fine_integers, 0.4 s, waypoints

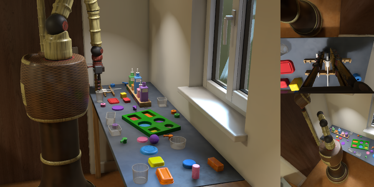R 339 324 815, 0 0 -100, 7 100 0, 23. Camera -247 -2188 1633, 32 89 -32, 94 -34 0
33914,32353,81477,-1110,-31390,61,2310

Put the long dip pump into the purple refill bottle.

33909,32345,81488,-1107,-31410,22,9
